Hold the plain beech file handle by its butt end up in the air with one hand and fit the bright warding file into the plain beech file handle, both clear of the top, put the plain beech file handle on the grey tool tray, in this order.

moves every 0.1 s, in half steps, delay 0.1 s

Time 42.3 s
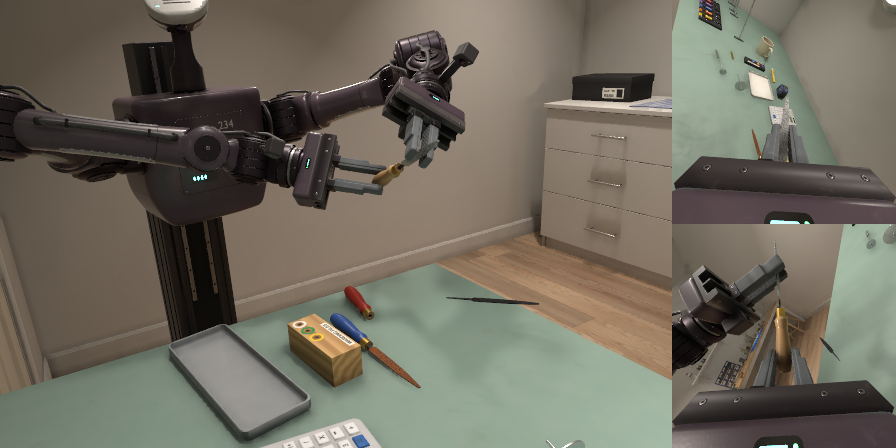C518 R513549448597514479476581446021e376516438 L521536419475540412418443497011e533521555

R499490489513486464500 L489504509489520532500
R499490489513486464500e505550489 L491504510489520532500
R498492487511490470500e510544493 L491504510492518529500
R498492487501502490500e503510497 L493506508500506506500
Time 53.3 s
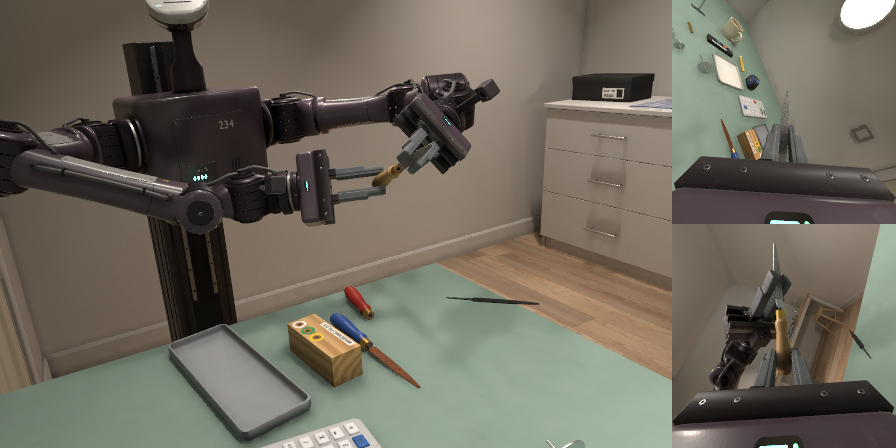C518 R513549449600494494502588453021e374526435 L519538425454521414436425516011e537533562

R498490487488522528500 L493506510515484469500
R500492485486522527500 L496510507515484469500
R500494485485520529500 L496510507517484470500
R500492485487520530500 L496510507517484470500
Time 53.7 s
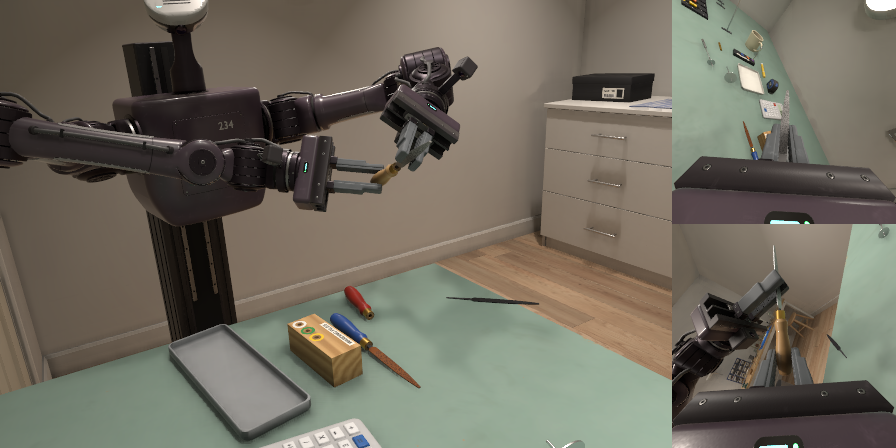C518 R512549449597514480477581446021e374517438 L519538425472537412420441501011e536525562

R500490487489518524500e536454519 L493508508514486473500
R501490488497506503500 L491506508506498495500
R503490488506492479500 L490508507496512520500
R502496486511486468500 L490510505491518531500
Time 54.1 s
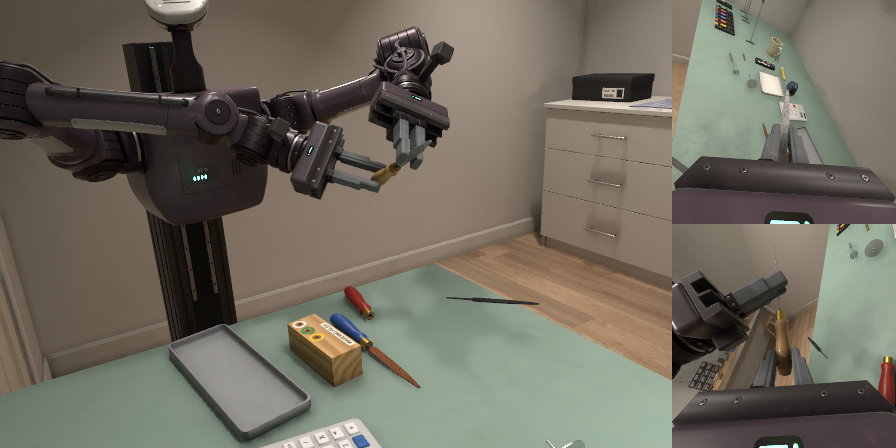C518 R512548449592528471460573444021e379509440 L519537426486546412412454490011e534519561

R500492487512488466500 L488506507490520533500
R499490489512488466500 L488504511490520533500
R499490489513486464500 L488504511489520532500
R498490487513486464500 L489504509489520532500
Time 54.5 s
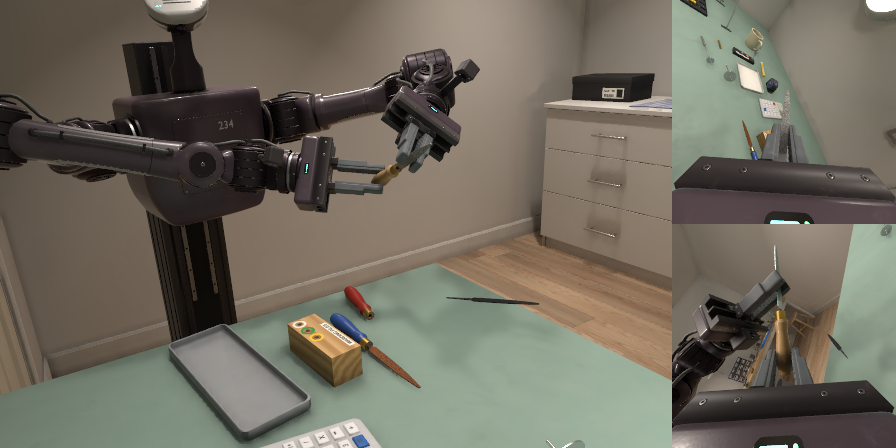C518 R512549449599509485485584448021e373520437 L519538425466533412424435505011e536528563

R496490486511490470500e507544492 L489504509492518527500
R498490487500504492500e508502500 L491506510500506506500
R498492487492516514500 L493508510509494484500e499476504
R497488489488520526500 L493506510514486473500e496458501
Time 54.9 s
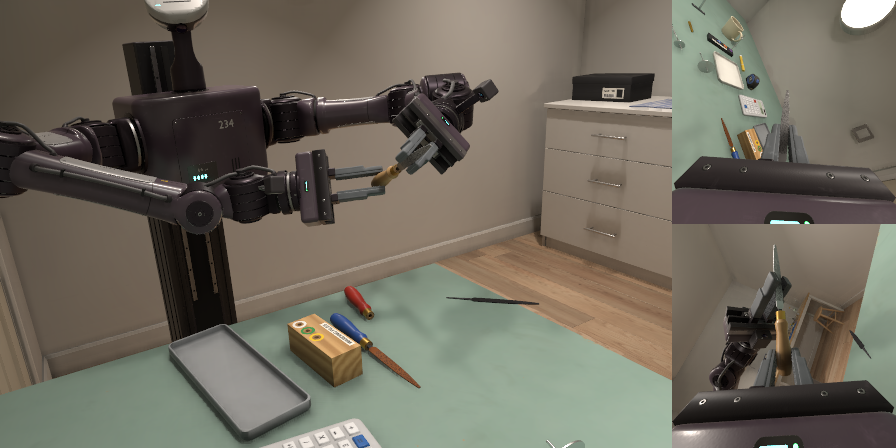C518 R513549449600494494502588453021e374526435 L519538425454521414436425516011e537534562

R498488487486522527500 L493506508515484469500e494456498
R500492485485522529500 L493510508516484467500
R501492484487520530500 L496510507517484470500
R500492485488520528500 L495510509517484470500
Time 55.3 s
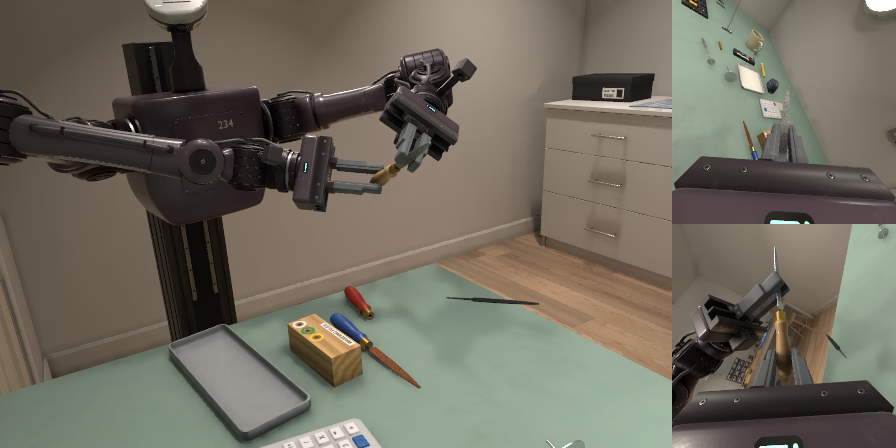C518 R512549449597515480477581446021e375516438 L519538426472537411420441501011e536525563

R500492485486520525500 L493510508515486471500
R500490485491514516500 L493508508511492483500
hold
hold
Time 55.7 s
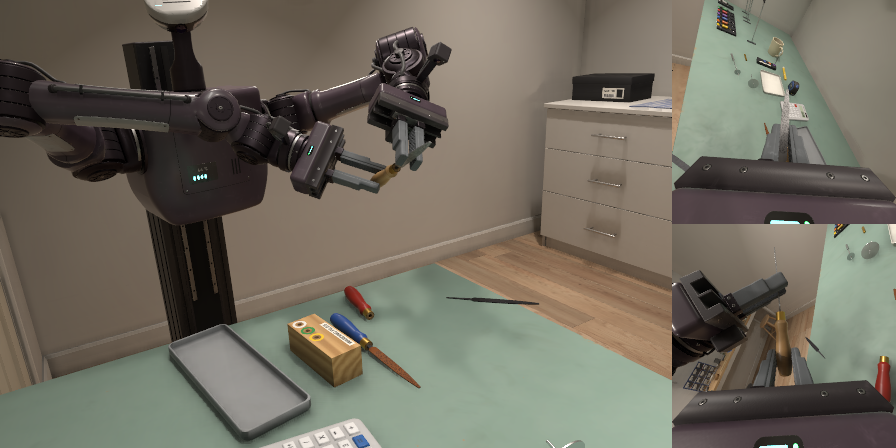C518 R512549449590531468456570444021e381507441 L519538426490548413410457487011e534518560

hold
hold
hold
R499492489 L492508506
R498494491 L493506502502500501500
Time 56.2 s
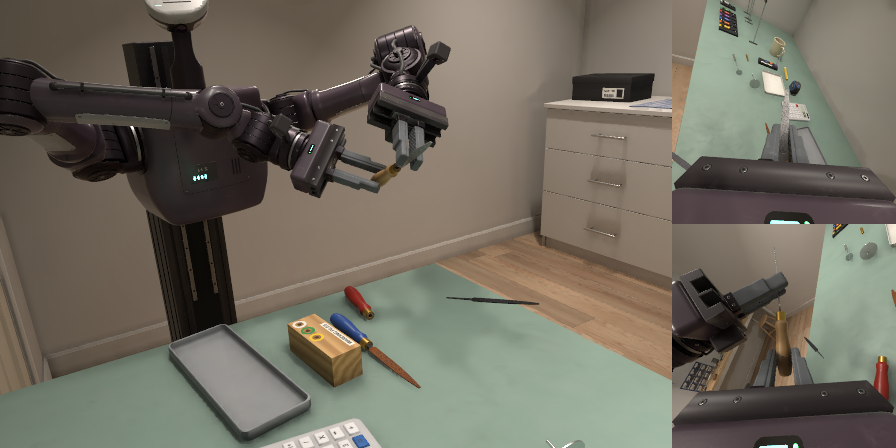C518 R512549449589532468456570444021e381507441 L519538426490548413410458487011e534518560

R499496496499502498500 L496504501
R498498499 L498502499
R497498503501500498500 L498500499500500500500
R496500505 L498500499
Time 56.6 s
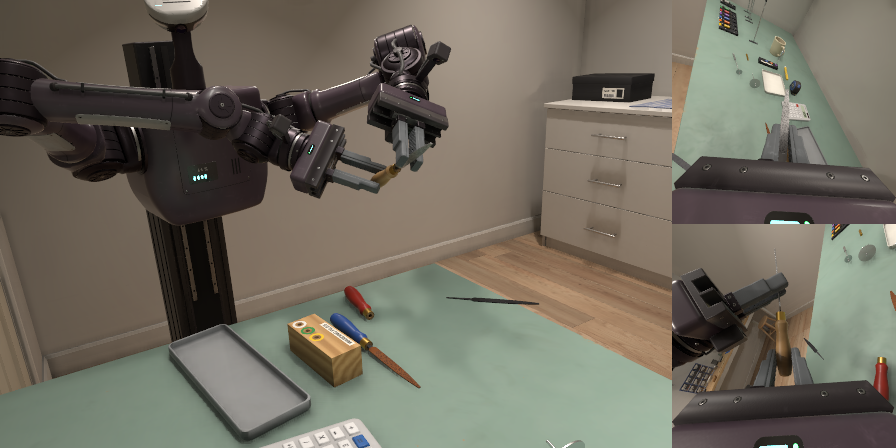C518 R512549449589531467455570444021e381507441 L519538425490549413410458486011e533518560

L499498498
L499498498
hold
hold
L498498499498500499521
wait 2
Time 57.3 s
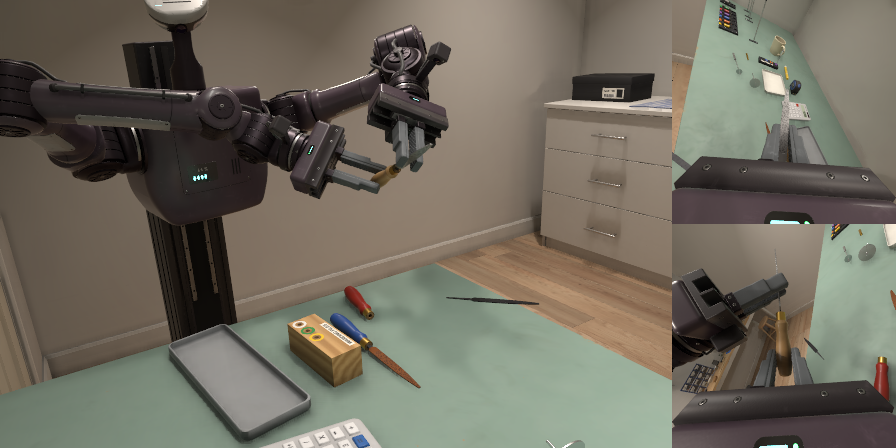C518 R512549448589531467456570444021e381508441 L519539425490549413410458486011e533518559

hold
hold
hold
L499492504
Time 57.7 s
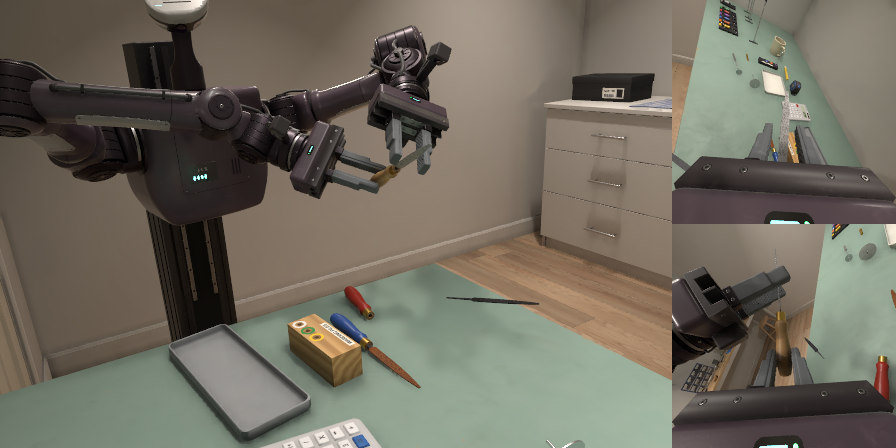C518 R512549449590531468456570444021e381508441 L520539425490549413410458487032e533518559

L503482511
L518470524
L537460538e502488530
R494500500499500504500 L551458546e502488534
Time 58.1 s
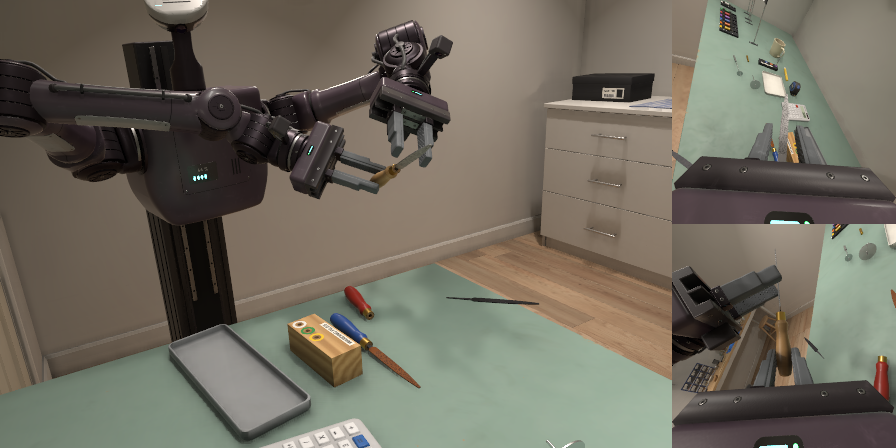C518 R512549449590531468456570444021e381508441 L521535427490549413410458487032e534517561

R487502496498500508500 L559464549e504494537
R475510486499500512500 L551474540
R461518476498502520500 L535482529
R449524468498502527500e475484507 L518488516
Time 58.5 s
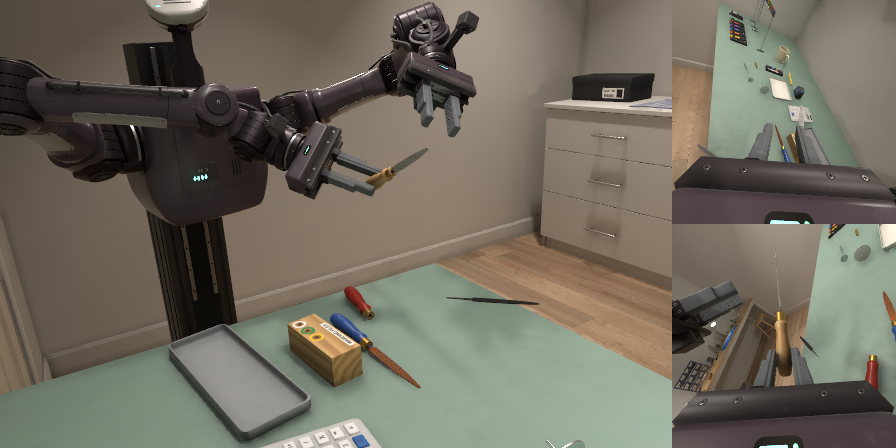C518 R509550448588535468452567443021e379507441 L534528437490548413410458487032e534516570

R440528464499502533500e474480509
R435530460498504535500e477484508
R433530459496504536500
R433530459496504536500
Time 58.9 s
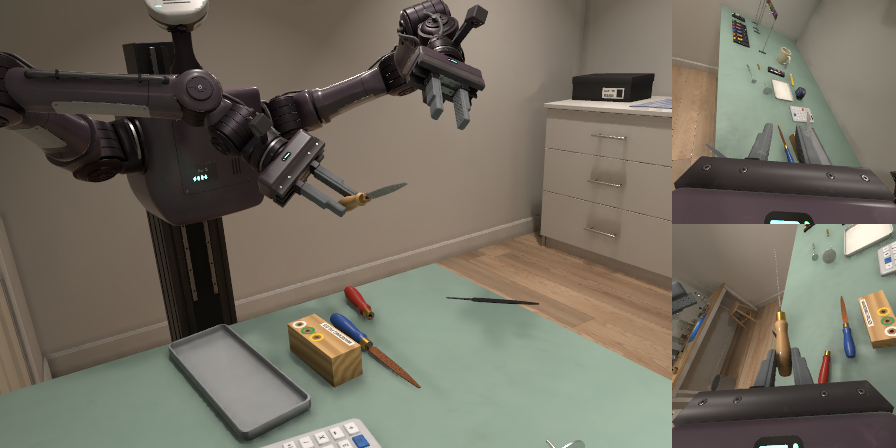C518 R497557440577554466437553444021e372503443 L536526439490548413410458487032e535515571

R435530460498502537500
R435530460498502537500
R433528459496504534500e500484508
R432528461496504534500e504484509
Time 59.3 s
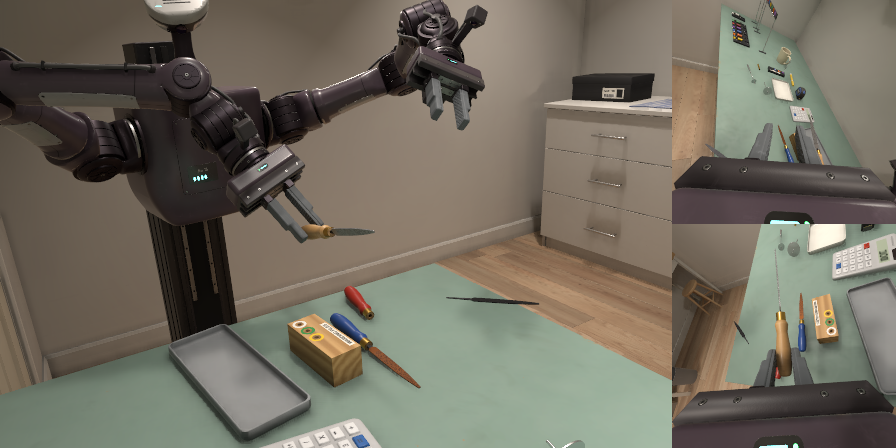C518 R482564430558572463424532444021e369501444 L536527439490549413410458487032e535515571

R432526461498504537500e508488507
R432528461498504537500e513490506
R433526459496502534500e517490505
R433526459496502536500e520492504
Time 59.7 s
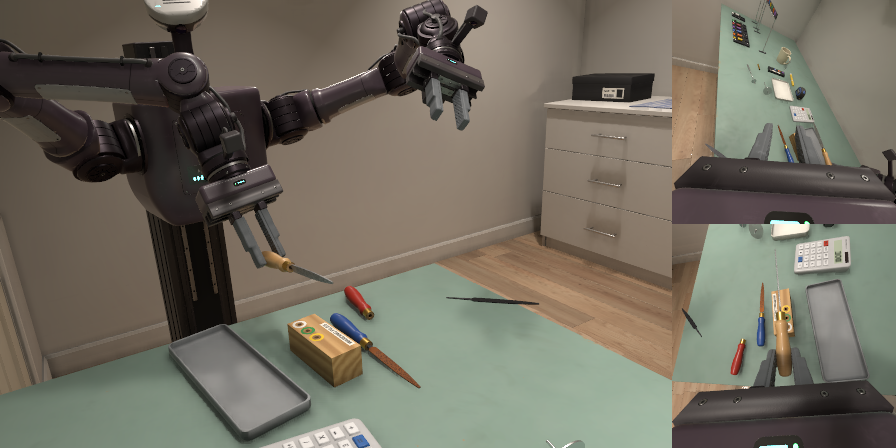C518 R468570422536584460417510445021e370498446 L536527439490549413410458487032e535515571

R430526461496504536500e524492505
R435528464497504532500
R444530469498502529500
R461532478498502520500
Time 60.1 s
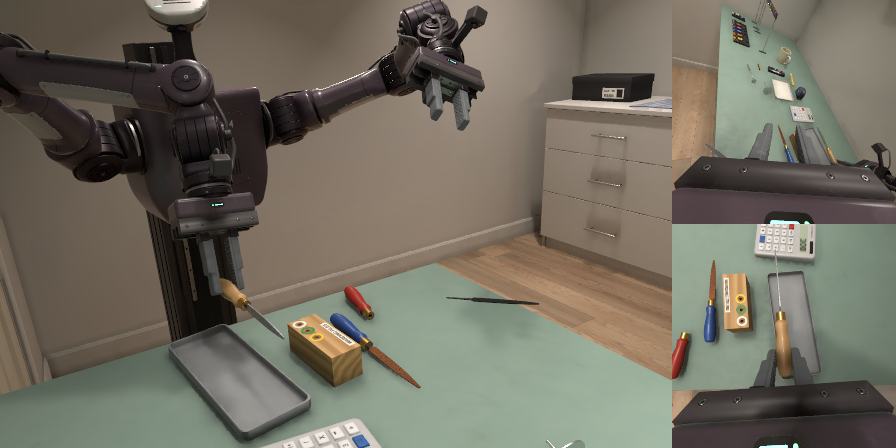C518 R453576413512590457416486447021e373497447 L536527439490549413410458487032e535516571

R480530490499502510500
R492522498499500504500
hold
hold
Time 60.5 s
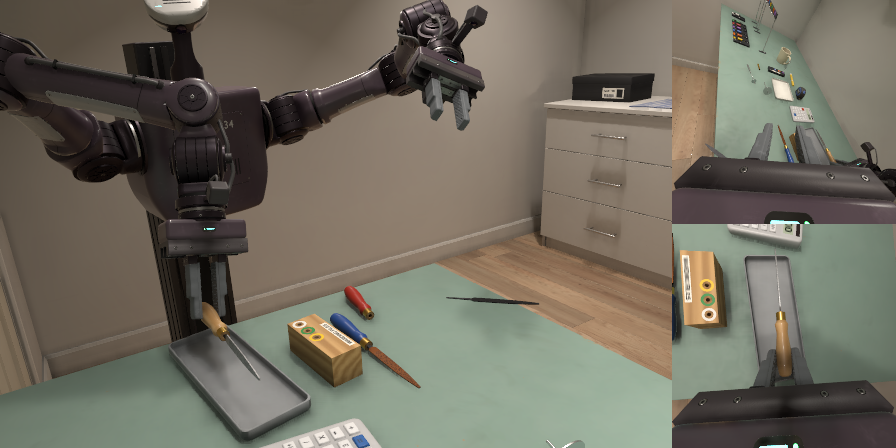C518 R448583409502590457418477448021e376498446 L536527439490549413410458487032e535515571

hold
hold
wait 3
R496498499 L496500499
hold
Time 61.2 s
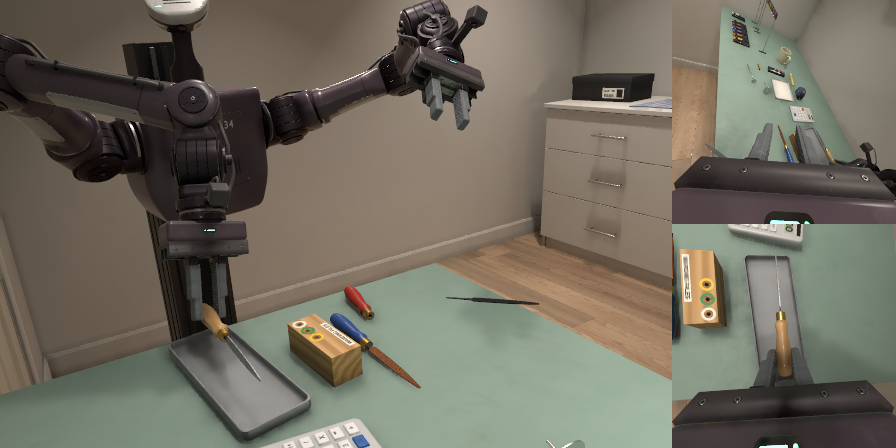C518 R448583409503590457418477448021e376498446 L536527439490549413410458487032e535515571

hold
hold
R498506501
R498516501
R496528499
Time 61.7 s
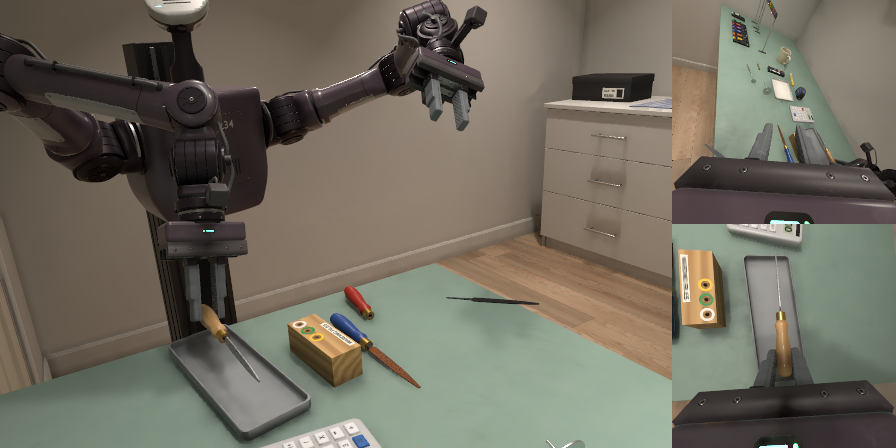C518 R448584409503590457418477448021e376499446 L536527438490549413410458487032e535516571

R496536499
R498536501
R498530501
R498520501
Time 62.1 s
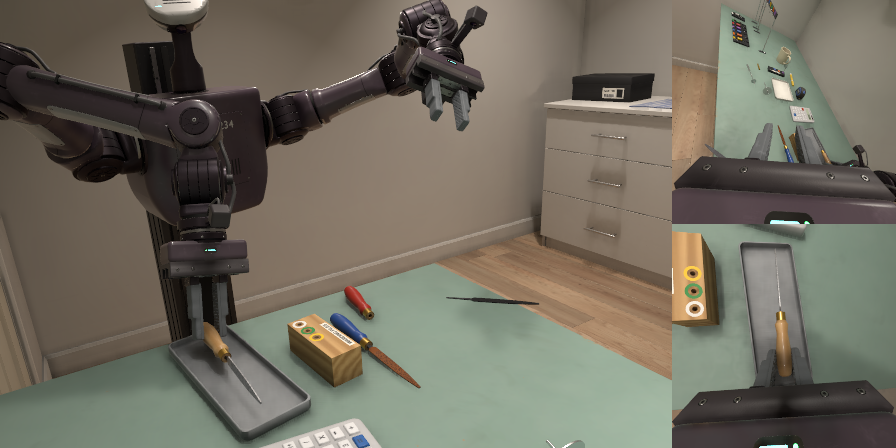C518 R447591409503590457418477448021e377502444 L536527438490549413410458487032e535516571

R498512501
hold
hold
hold
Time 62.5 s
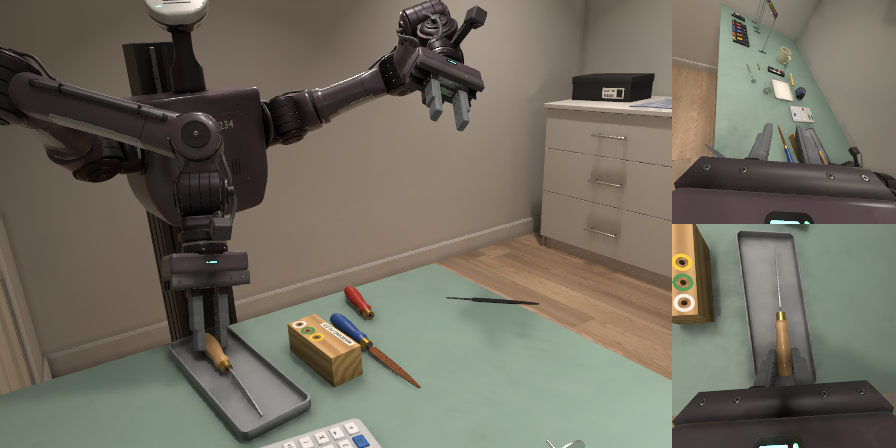C518 R447594409503590457418477448021e377503443 L536527438490549413410458487032e535516571

R500498500500500500513
hold
hold
hold
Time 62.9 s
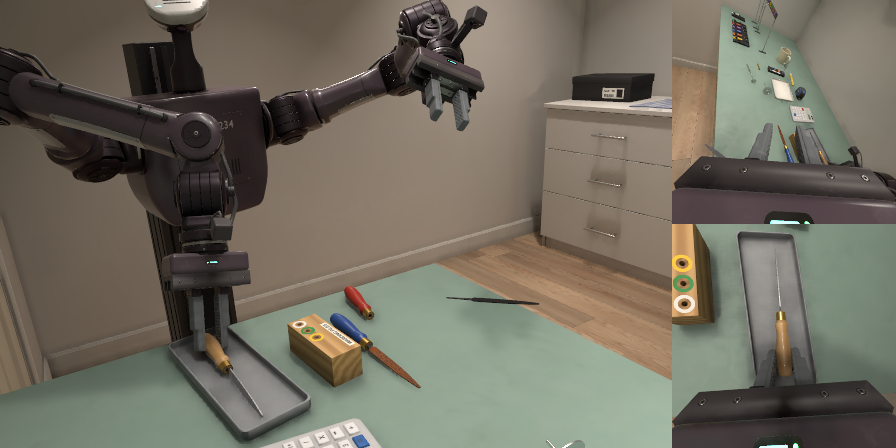C518 R447594409502590457418477448021e378503443 L536527438490549413410458487032e535516571

hold
L498498501
R497492503e503492503
R498480506
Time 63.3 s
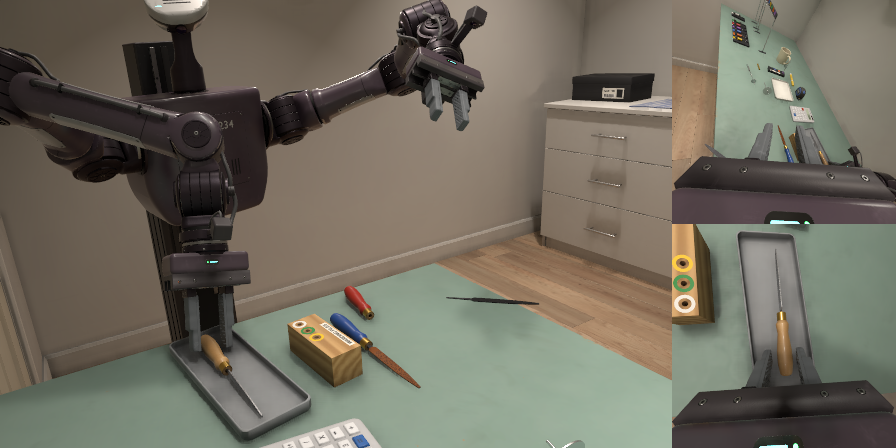C518 R447594409502590457418477448034e378503443 L536527438490549413410458487032e535516571

R499460510
R497440516
R496426522
R495422524e491464524
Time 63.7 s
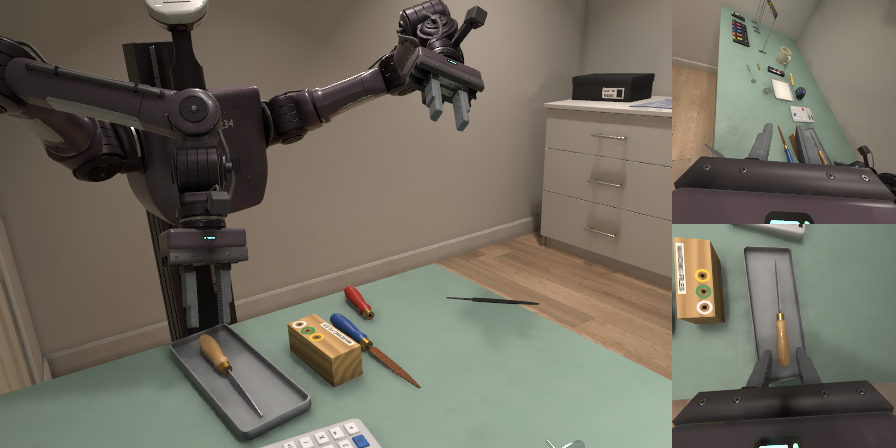C518 R447584411503590456418477448034e376499445 L536527438490549413410458487032e535515571

R498432520e497458532
R497452516500500500500e502466528
R497474510
R499490504
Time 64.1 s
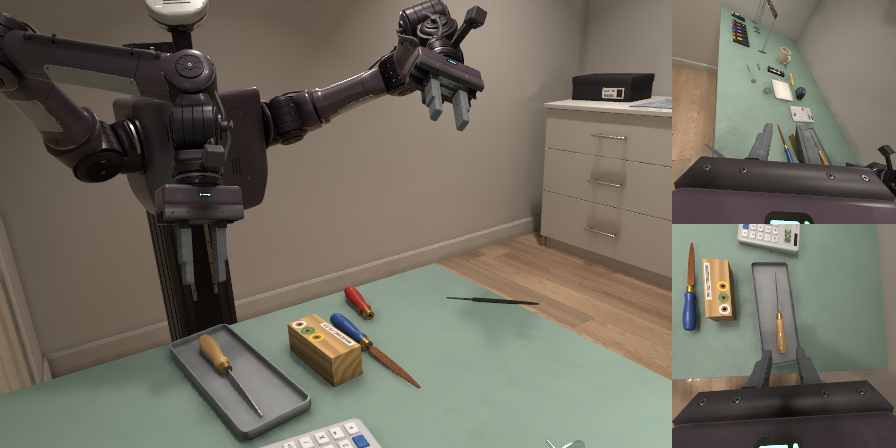C518 R447571415503590456418477448034e374491451 L536527439490548413410458487032e535516571

hold
hold
hold
hold
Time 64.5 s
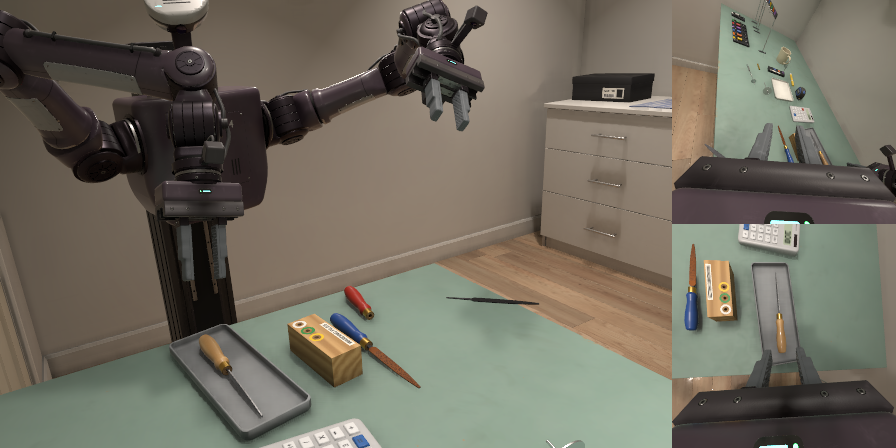C518 R447571415503590457418477448034e374490452 L536527438490549413410458487032e535515571

hold
hold
hold
hold
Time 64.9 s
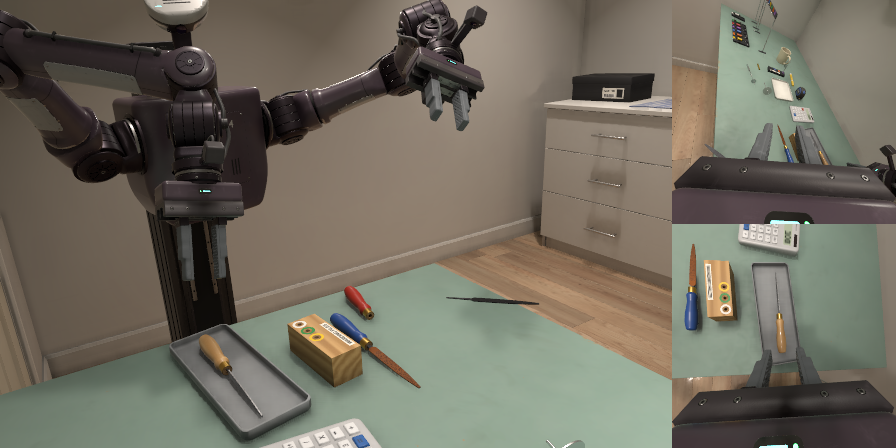C518 R447571415503590457418477448034e374490452 L536527438490549413410458487032e535515571

hold
hold
hold
hold
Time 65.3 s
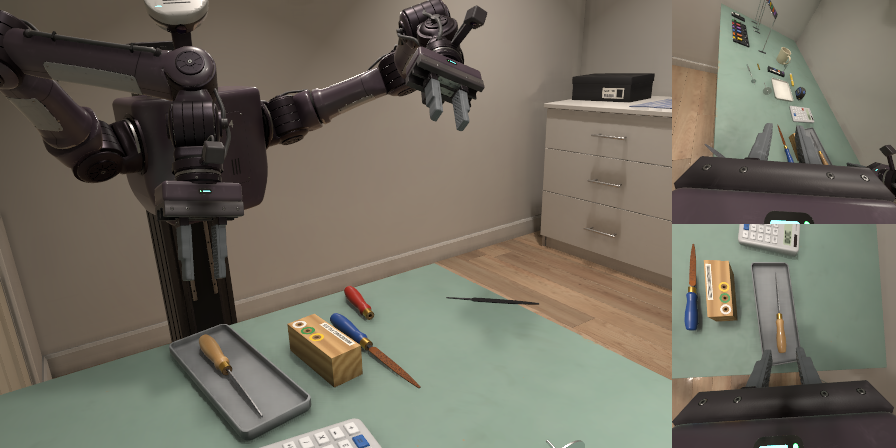C518 R447571415503590457418477448034e374490452 L536527438490549413410458487032e535515571

done
